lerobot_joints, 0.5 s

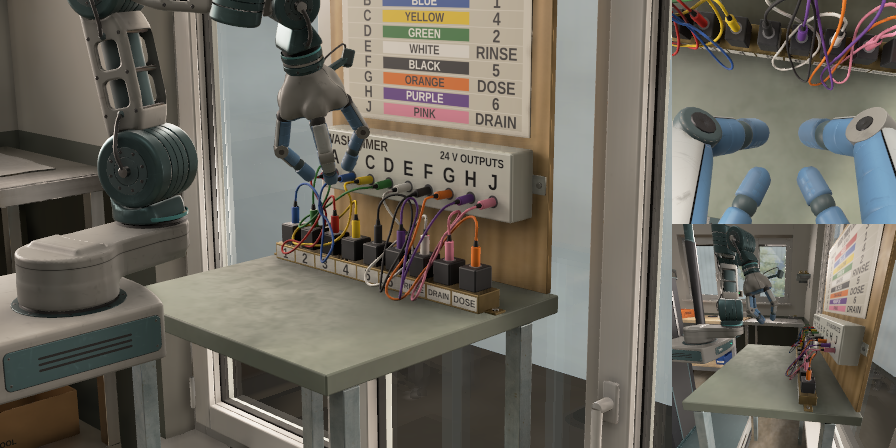R joints -12 78 -19 122 -49 65 107, 443 -112 224, 31 8 -95, -55 -80 -25, 39, tips 0 -29 157, 29 0 157, 0 29 158, -30 0 158. Torso joints 576. Base. Camera -643 -1367 523, 64 73 -23, 75 -66 -2
{"j1.pos": -12.4, "j2.pos": 77.8, "j3.pos": -18.8, "j4.pos": 122.4, "j5.pos": -48.9, "j6.pos": 65.1, "j7.pos": 107.3, "grip.pos": 25, "thumb_x.pos": 0.0, "thumb_y.pos": -29.4, "thumb_z.pos": 157.3, "index_x.pos": 29.0, "index_y.pos": 0.0, "index_z.pos": 157.2, "middle_x.pos": 0.0, "middle_y.pos": 29.0, "middle_z.pos": 157.8, "ring_x.pos": -29.5, "ring_y.pos": 0.0, "ring_z.pos": 157.6, "t1.pos": 576.3, "forward.pos": 0.0, "left.pos": 0.0, "turn_left.pos": 0.0}

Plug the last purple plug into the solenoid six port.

{"j1.pos": -12.5, "j2.pos": 77.5, "j3.pos": -18.5, "j4.pos": 121.5, "j5.pos": -49.2, "j6.pos": 66.4, "j7.pos": 108.2, "grip.pos": 24, "thumb_x.pos": 0.0, "thumb_y.pos": -29.4, "thumb_z.pos": 157.7, "index_x.pos": 29.2, "index_y.pos": 0.0, "index_z.pos": 157.6, "middle_x.pos": 0.0, "middle_y.pos": 29.1, "middle_z.pos": 158.0, "ring_x.pos": -29.9, "ring_y.pos": 0.0, "ring_z.pos": 157.7, "t1.pos": 576.3, "forward.pos": 0.2, "left.pos": 0.0, "turn_left.pos": 0.0}
